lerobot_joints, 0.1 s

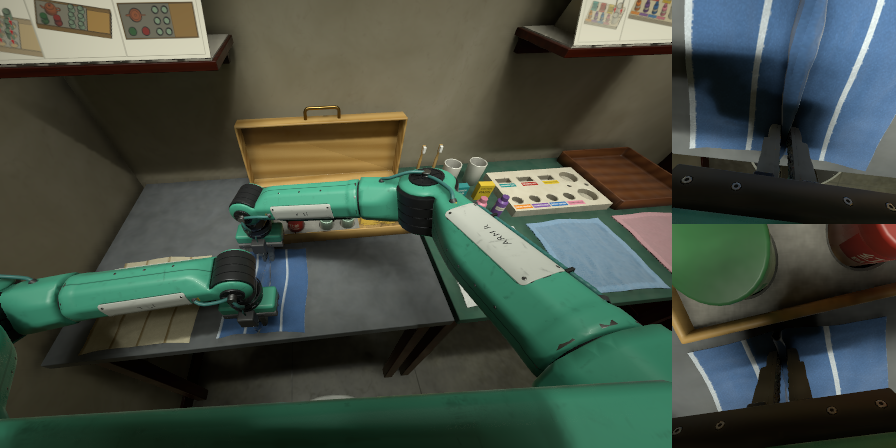R joints 77 -7 -100 69 -99 77 -102, 552 168 13, 1 0 -100, 1 -100 0, 9. L joints 56 47 -85 131 -121 89 -96, 370 164 13, 0 0 -100, 1 -100 0, 9. Torso joints 634. Base. Head -3 49. Camera 130 -3 624, 66 -3 -75, -5 -100 0
{"right_j1.pos": 77.4, "right_j2.pos": -7.2, "right_j3.pos": -100.3, "right_j4.pos": 68.5, "right_j5.pos": -99.2, "right_j6.pos": 77.5, "right_j7.pos": -102.4, "right_grip.pos": 8, "left_j1.pos": 55.8, "left_j2.pos": 47.1, "left_j3.pos": -85.3, "left_j4.pos": 131.0, "left_j5.pos": -120.8, "left_j6.pos": 89.5, "left_j7.pos": -96.1, "left_grip.pos": 8, "t1.pos": 633.9, "forward.pos": 0.0, "left.pos": 0.0, "turn_left.pos": 0.0, "pan.pos": -2.8, "tilt.pos": 48.6}

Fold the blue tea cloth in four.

{"right_j1.pos": 77.3, "right_j2.pos": -7.2, "right_j3.pos": -100.4, "right_j4.pos": 68.5, "right_j5.pos": -99.2, "right_j6.pos": 77.4, "right_j7.pos": -102.4, "right_grip.pos": 5, "left_j1.pos": 55.6, "left_j2.pos": 47.1, "left_j3.pos": -85.5, "left_j4.pos": 130.8, "left_j5.pos": -121.0, "left_j6.pos": 89.3, "left_j7.pos": -96.3, "left_grip.pos": 5, "t1.pos": 633.6, "forward.pos": -0.1, "left.pos": 0.1, "turn_left.pos": 0.0, "pan.pos": -2.8, "tilt.pos": 48.6}
